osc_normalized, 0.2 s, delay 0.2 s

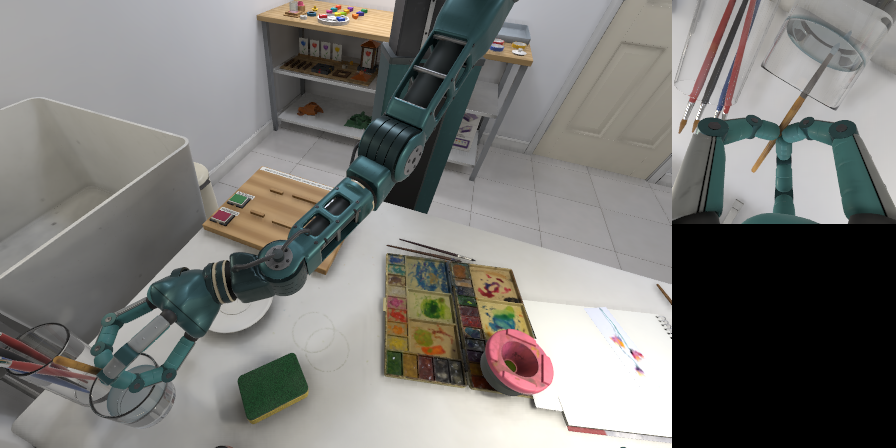R 547 -566 143, 74 -65 -14, 66 75 0, 2, tips 0 -15 136, 6 4 136, -6 3 137. Base. Camera 684 -330 539, -69 10 -72, 10 99 5

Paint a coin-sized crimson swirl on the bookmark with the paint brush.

[-0.060, -0.007, 0.145, 0.015, 0.007, -0.035, 1.00, 0.000, 0.000, 0.000, 0.000, 0.000, 0.000, 0.000, 0.000, 0.000, 0.000, 0.000, 0.000]
